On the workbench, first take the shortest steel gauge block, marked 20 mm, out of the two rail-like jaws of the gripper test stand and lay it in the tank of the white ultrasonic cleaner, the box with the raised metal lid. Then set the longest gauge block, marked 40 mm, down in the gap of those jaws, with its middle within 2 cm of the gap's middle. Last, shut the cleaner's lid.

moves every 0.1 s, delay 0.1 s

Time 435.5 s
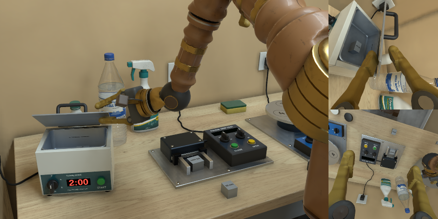C523 R560534452500600500408501460100e632469419 L459592453411533532475407526022e534504410

L503529481513494501500
L505523482
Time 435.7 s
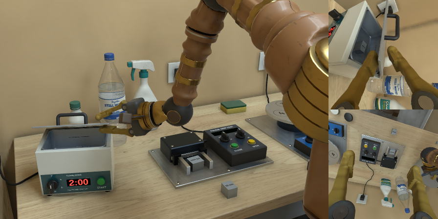C523 R560534452500600500408501460100e632469419 L459598450409528531475404515018e532510412

L508516483
L511509485
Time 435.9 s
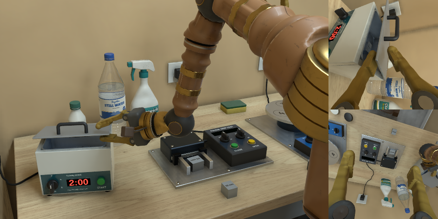C523 R560534452500600500408501460100e632469419 L460602447408526530475403509018e531514413

L513505488
L513502490
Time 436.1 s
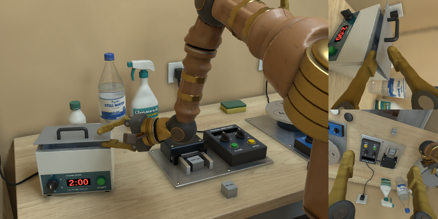C523 R560534452500600500408501460100e632469419 L461604445408526530475403508018e531516413

L511503492
L509503493
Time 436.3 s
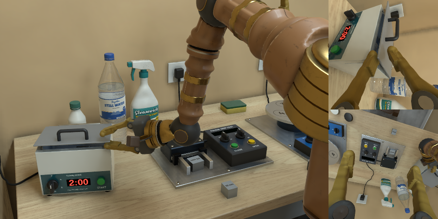C523 R560534452500600500408501460100e632469419 L463605444408526530475403508018e532516414

L510504493
L512506491
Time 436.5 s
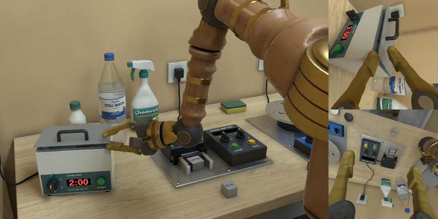C523 R560534452500600500408501460100e632469419 L465605443408525530476403508017e532516414

L518501488
L526490484
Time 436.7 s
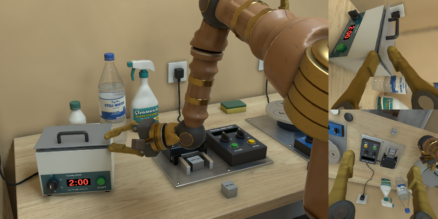C523 R560534452501600500408501460100e632469419 L466606442408526530475403508018e533517414

L531476482500500501522
L532463481
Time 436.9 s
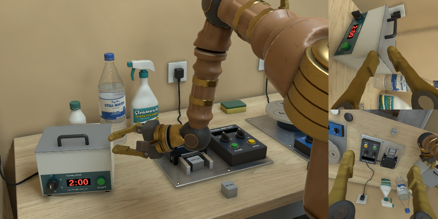C523 R560534452501600500408501460100e632469419 L470606440408526530475403508018e535516415

L527458483500500501540e512465491
L520461486500500500540e500468488
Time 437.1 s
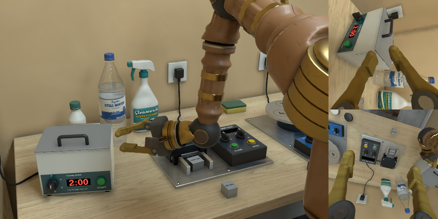C523 R560534452501600500408501460100e632469419 L475601438408526531476403508031e539511414

L513470490500499500540e491477488
L506482494500499500529e490489493
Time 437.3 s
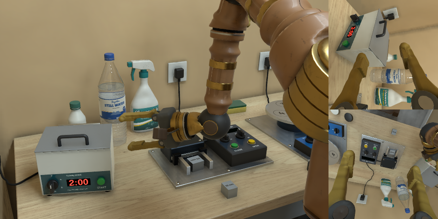C523 R560534452500600500408501460100e632469419 L479594435408526531476403508071e540504412

hold
hold
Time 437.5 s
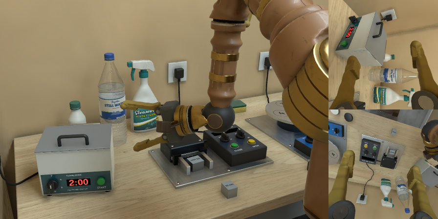C523 R560534452501600500408501460100e632469419 L480591434408526530475403508100e539500410

hold
L501499498
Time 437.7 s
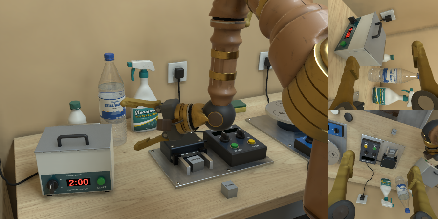C523 R560534452501600500408501460100e632469419 L480590434408526530475403508100e539500410

hold
hold
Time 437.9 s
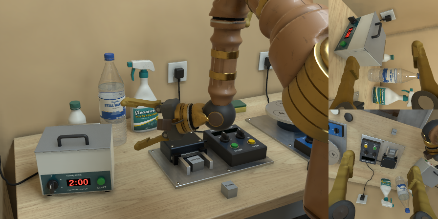C523 R560534452501600500408501460100e632469419 L480590434408526530476403508100e539500410

hold
hold
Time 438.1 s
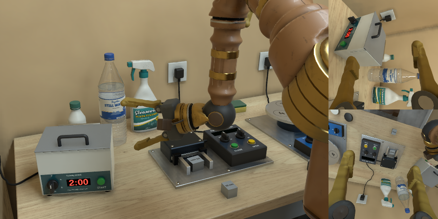C523 R560534452500600500408501460100e632469419 L480590434408526530475403508100e539499410

hold
hold
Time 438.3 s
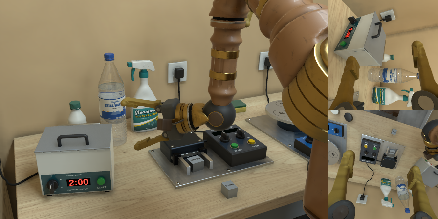C523 R560534452500600500408501460100e632469419 L480590434408526530475403508100e539499410

done
